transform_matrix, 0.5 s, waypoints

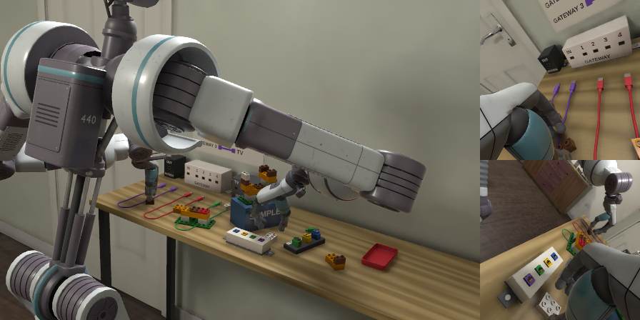R 574 -134 848, 21 3 -98, -24 97 -2, 43, tips 21 26 153, 30 90 154, 6 90 154. L 554 378 822, 1 0 -100, -80 -60 -1, 30, tips 21 -33 153, 30 -83 155, 6 -83 155. Base. Camera -745 -894 1547, 79 53 -31, 57 -82 5
right matrix: -0.948 -0.243 0.205 0.574 -0.242 0.970 0.028 -0.134 -0.206 -0.023 -0.978 0.848; gripper: 0.043; thumb: 0.021 0.026 0.153; index: 0.030 0.090 0.154; middle: 0.006 0.090 0.154
left matrix: 0.598 -0.801 0.009 0.554 -0.801 -0.598 0.002 0.378 0.004 -0.008 -1.000 0.822; gripper: 0.030; thumb: 0.021 -0.033 0.153; index: 0.030 -0.083 0.155; middle: 0.006 -0.083 0.155
base: 0.000 0.000 0.000

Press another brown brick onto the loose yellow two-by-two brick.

right matrix: -0.948 -0.243 0.205 0.574 -0.242 0.970 0.029 -0.134 -0.206 -0.022 -0.978 0.848; gripper: 0.044; index: 0.030 0.090 0.155; middle: 0.006 0.089 0.154
left matrix: 0.600 -0.800 0.001 0.555 -0.800 -0.600 0.001 0.378 0.000 -0.001 -1.000 0.807; gripper: 0.014; thumb: 0.021 -0.041 0.153; index: 0.030 -0.074 0.155; middle: 0.006 -0.075 0.155
